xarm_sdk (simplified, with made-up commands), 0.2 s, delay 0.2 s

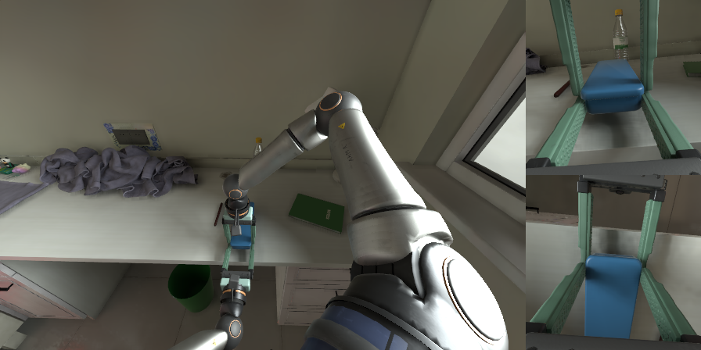R 411 -252 52, 1 1 -100, 71 70 1, 70. L 410 -251 29, 70 -71 3, -71 -70 0, 64. Camera 104 -61 569, 59 -56 -58, -69 -72 0
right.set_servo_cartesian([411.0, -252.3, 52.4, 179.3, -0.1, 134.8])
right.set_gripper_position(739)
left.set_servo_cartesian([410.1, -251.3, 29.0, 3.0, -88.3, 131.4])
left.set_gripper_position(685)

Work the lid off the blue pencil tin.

right.set_servo_cartesian([410.2, -251.7, 60.9, 179.3, -0.2, 135.0])
right.set_gripper_position(634)
left.set_servo_cartesian([410.4, -248.6, 17.9, 64.1, -89.9, 70.2])
left.set_gripper_position(579)
